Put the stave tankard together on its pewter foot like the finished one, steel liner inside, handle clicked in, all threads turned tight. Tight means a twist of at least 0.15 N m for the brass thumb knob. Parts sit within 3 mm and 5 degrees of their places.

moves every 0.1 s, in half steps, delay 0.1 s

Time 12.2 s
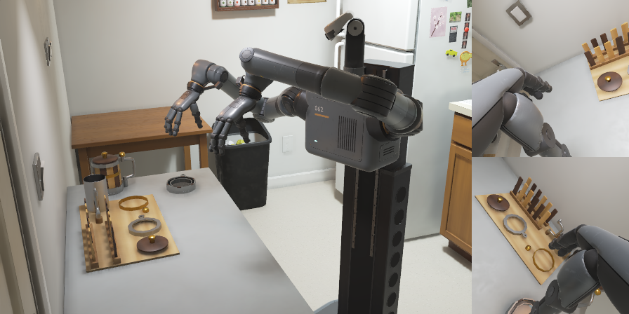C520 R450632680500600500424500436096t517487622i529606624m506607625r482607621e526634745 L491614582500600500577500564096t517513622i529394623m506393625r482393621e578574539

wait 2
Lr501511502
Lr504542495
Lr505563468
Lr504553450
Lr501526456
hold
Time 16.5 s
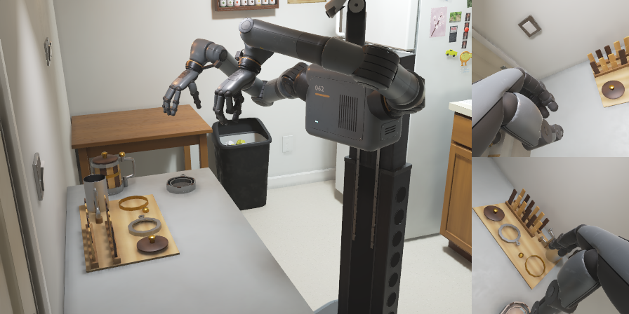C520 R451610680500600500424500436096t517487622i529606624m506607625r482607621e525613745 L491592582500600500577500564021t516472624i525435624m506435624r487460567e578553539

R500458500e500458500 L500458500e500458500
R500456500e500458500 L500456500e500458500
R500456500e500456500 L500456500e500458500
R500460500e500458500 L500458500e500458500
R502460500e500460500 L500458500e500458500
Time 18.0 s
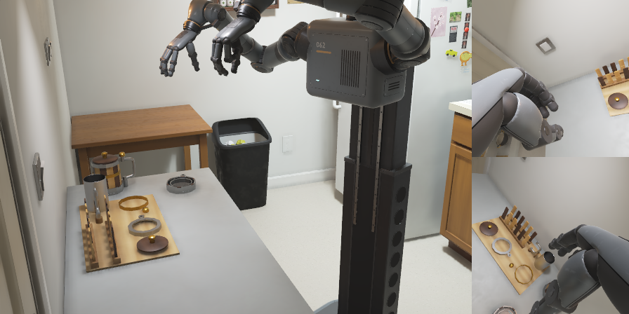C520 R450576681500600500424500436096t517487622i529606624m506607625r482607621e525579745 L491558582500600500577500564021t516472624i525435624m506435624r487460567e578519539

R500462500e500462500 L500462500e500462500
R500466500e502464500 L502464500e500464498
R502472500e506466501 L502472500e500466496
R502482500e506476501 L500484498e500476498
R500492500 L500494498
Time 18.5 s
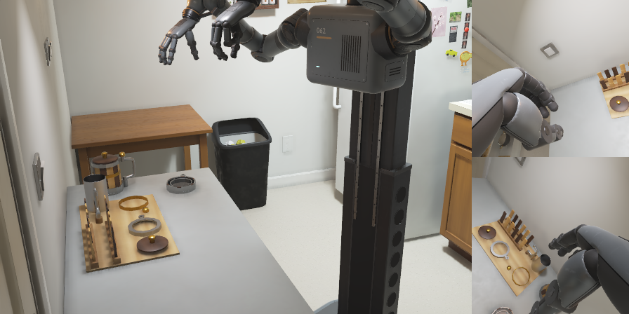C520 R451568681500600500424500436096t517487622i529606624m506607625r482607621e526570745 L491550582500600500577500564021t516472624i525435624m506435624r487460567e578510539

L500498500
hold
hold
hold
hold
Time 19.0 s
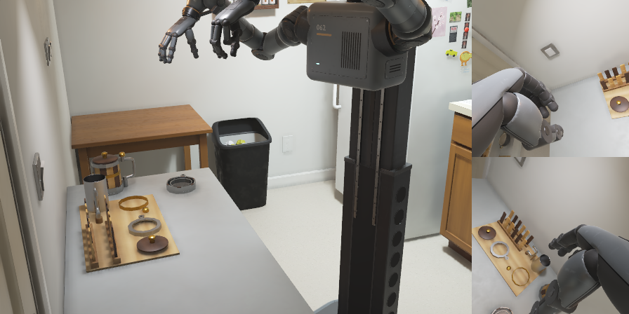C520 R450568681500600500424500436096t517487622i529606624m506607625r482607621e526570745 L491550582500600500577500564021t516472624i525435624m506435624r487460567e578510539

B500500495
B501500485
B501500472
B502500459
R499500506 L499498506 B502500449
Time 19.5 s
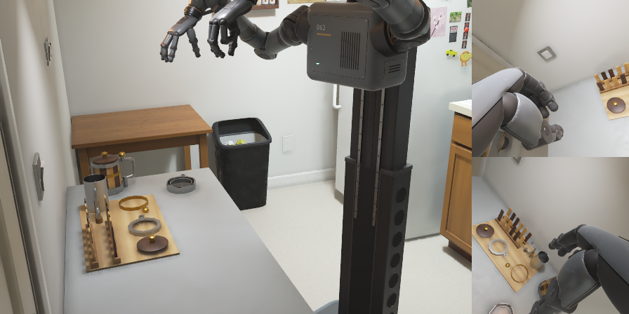C520 R452568688500600500420500440096t517487622i529606623m506607625r482607621e532570750 L488550587500600500580500560021t516472624i525435624m506435624r487460567e569510540

L499498506 B503500441
B503500434
R502500502 L500500502 B503500429
B503500425
B504500423
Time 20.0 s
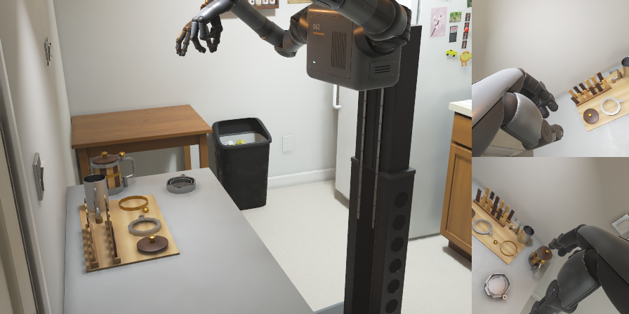C520 R467568726500600500407500464096t517487622i529606623m506607625r482607621e559570762 L473550620500600500593500536021t516472624i525435624m506435624r487460567e541510551

B504500424
B503500427
B503500432
B503500439
B503500447
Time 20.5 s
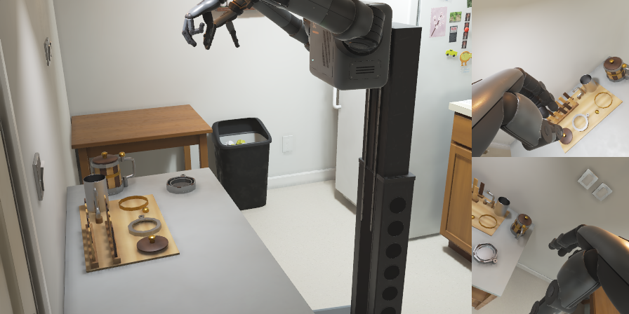C520 R488568755500600500401500488096t517487622i529606623m506607625r482607621e589570768 L469550651500600500599500512021t516472624i525435624m506435624r487460567e515510569

R500498496 L502498496 B502500458
B501500469
L500500496 B501500481
R500498496 L500500496 B501500492
R497498494 L499500494 B501500495
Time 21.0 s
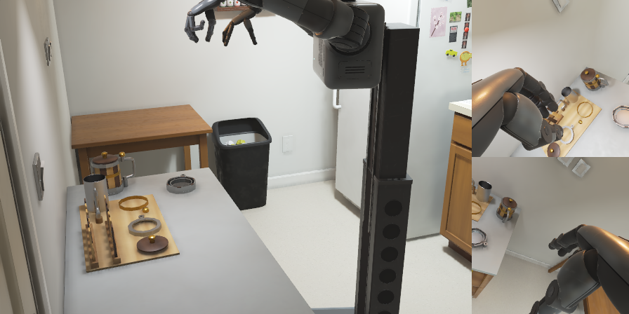C520 R502568768500600500400500501096t517487622i529606623m506607625r482607621e601570768 L469550667500600500600500499021t516472624i525435624m506435624r487460567e507509577

B502500488
B504500477
R500502504 L500500504 B505500466
R503502508 B507500458
L501500508 B508500451
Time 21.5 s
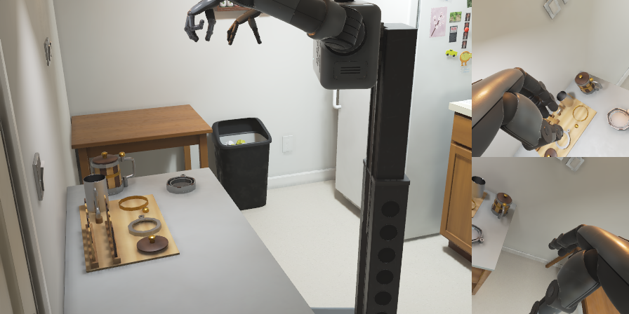C520 R509568774500600500400500508096t517487622i529606623m506607625r482607621e610570767 L469550675500600501600500492021t516472624i525435624m506435624r487460567e498510586

B510499444
B511499437
B511499432
R502500500 B512499428
B513499424
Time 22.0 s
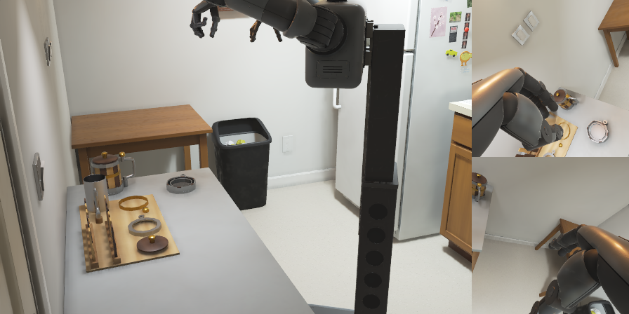C520 R539568792500600500406500533096t517487622i529606623m506607625r482607621e632570760 L474550708500600500594500466021t516472624i525435624m506435624r487460567e480510612

B514499420
L502500502 B514499419
B514499419
B513499420
B513499421
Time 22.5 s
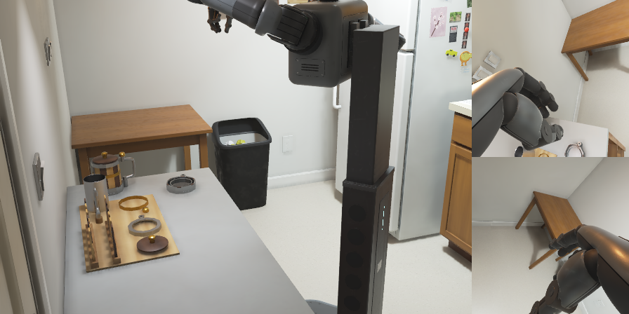C520 R578568804500600500420500560096t517487622i529606623m506607625r482607621e657570745 L491550743500600500580500439021t516472624i525435624m506435624r487460567e467510649

L502498498 B513499424
B512499428
B511499434
B510499440
B509499447
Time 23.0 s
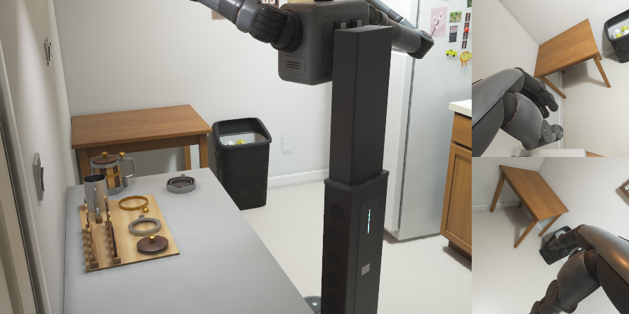C520 R611568804500600500437500578096t517487622i529606623m506607625r482607621e674570725 L511550766500600500562500422021t516472624i525435624m506435624r487460567e466509683

R498498498 B508499454
B507499462
L498500498 B505499471
R498500500 B503499481
B502499490
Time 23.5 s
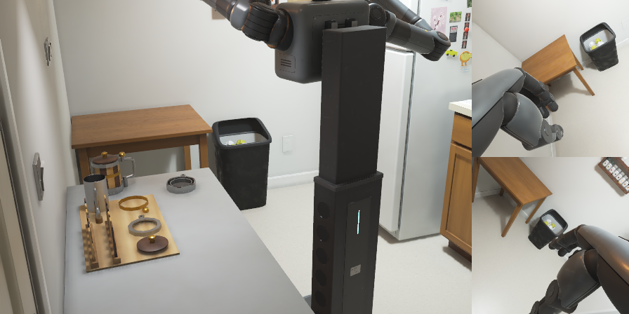C520 R630568800500600500450500587096t517487622i529606623m506607625r482607621e680570714 L526550778500600500550500413021t516472624i525435624m506435624r487460567e469510701

R496498498 L496498496
hold
hold
hold
hold
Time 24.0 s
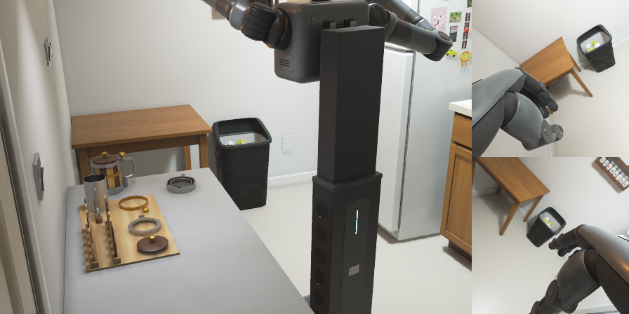C520 R631568800500600500451500587096t517487622i529606623m506607625r482607621e681570714 L527550778500600500549500413021t516472624i525435624m506435624r487460567e468510701

L491508507501492492500 B500500500
L477516515502482480500
L456530523502468468500
L439544529503456455500
L423564529502444447500
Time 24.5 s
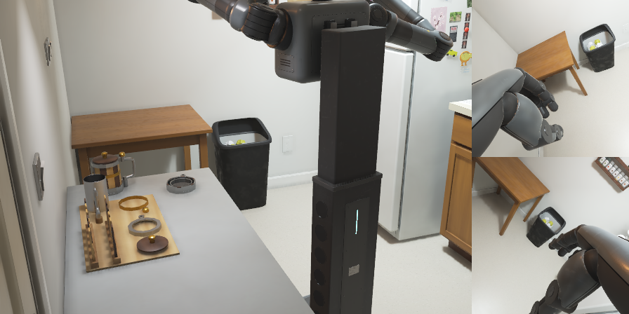C520 R631568800500600500451500587096t517487622i529606623m506607625r482607621e681570714 L521555782518598503563491423021t517472624i525435624m506435624r487460567e462517698

L412576526499438442500
L413586518497434442500
L414592508496432442500
L417598495496432444500
L420604485494432446500
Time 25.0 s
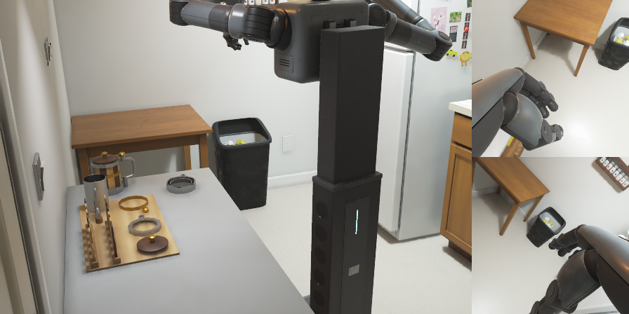C520 R631568800500600500451500587096t517487622i529606623m506607625r482607621e681570714 L497580788561573530579444476021t517472624i525435624m506435624r487460567e450536687

L425608474492432445500
L429608464492430445500
L438608453490430445500
L449606443488432445500
L461600438488434445500
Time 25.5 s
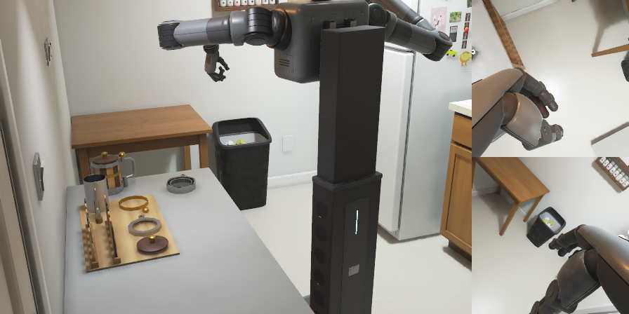C520 R631568800500600500451500587096t517487622i529606623m506607625r482607621e681570714 L480606780561546564544413521021t517472624i525435624m506435624r487460567e444554667

L470592433490434447500
L480584430490434445500
L488574429490434443500
L494562430492434443500e509522420
L498550432494432442500
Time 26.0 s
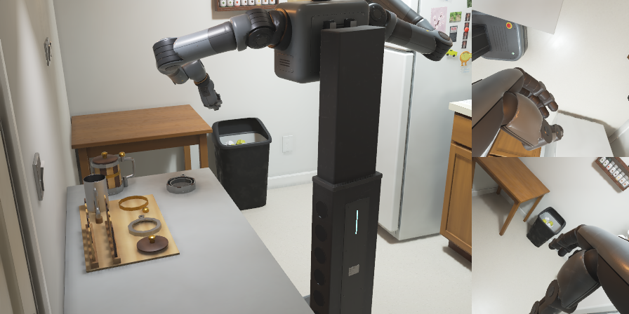C520 R631568800500600500451500587096t517487622i529606623m506607625r482607621e681570714 L472629763530529591473411537021t517472624i525435624m506435624r487460567e445563645

L499536436494434442500
L497526442496434444500
L494516446498432444500
L488508451500432444500
L483502454500432446500
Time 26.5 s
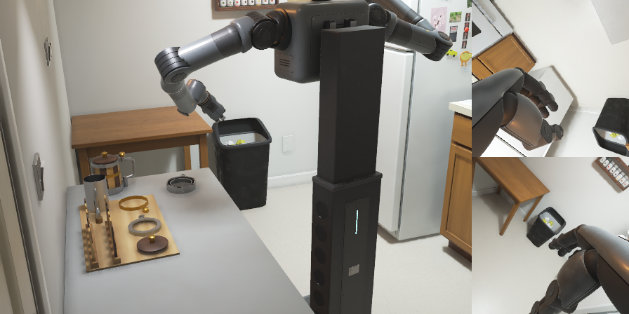C520 R631568800500600500451500587096t517487622i529606623m506607625r482607621e681570714 L468637745479531593414449497021t517472624i525435624m506435624r487460567e452569623

L475496455500430446500
L465492454502428447500
L454490453504428449500
L446490448505426451500
L439492442503426453500
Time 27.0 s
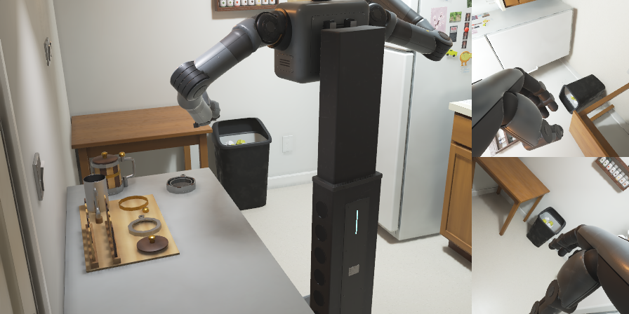C520 R631568800500600500451500587096t517487622i529606623m506607625r482607621e681570714 L456636730444551565422494437021t517472624i525435624m506435624r487460567e469577603

L434492435503424455500
L429492427505422457500
L426494416507422459500
L423496406507422459500
L424498394508420461500
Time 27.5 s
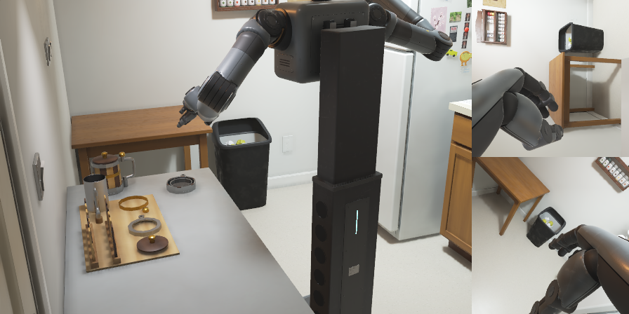C520 R631568800500600500451500587096t517487622i529606623m506607625r482607621e681570714 L439636709438574527479517404021t517472624i525435624m506435624r487460567e489582591

L425496384508418463500
L429496373510418465500
L436496364513418468500e567504484
L445496353513418470500
L454494344513416472500
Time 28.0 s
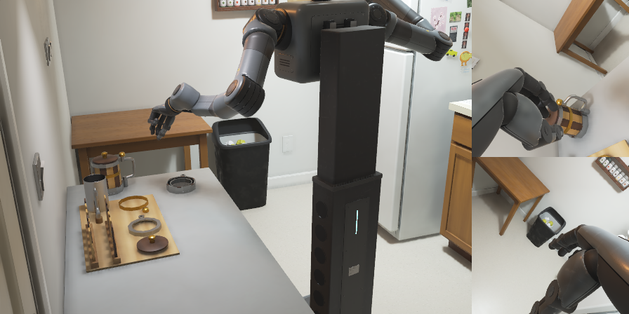C520 R631568800500600500451500587096t517487622i529606623m506607625r482607621e681570714 L420636669465593493565519426021t517472624i525435624m506435624r487460567e507582585

L465492335513416476500
L475490328516414478500
L489488326516416482500e578538528
L503490331516420484500e575554544
L517492349515428488500e559540540
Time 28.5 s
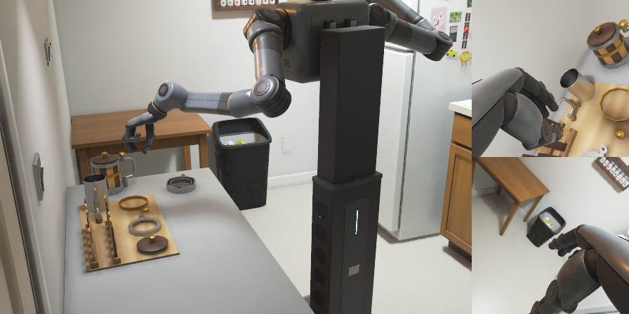C520 R631568800500600500451500587096t517487622i529606623m506607625r482607621e681570714 L416634626491599491599508490021t517472624i525435624m506435624r487460567e526587588

L522492373513438492500e539524528
L520496405509454495500
L513498438506470497500
L507500471502486498500
L501500492
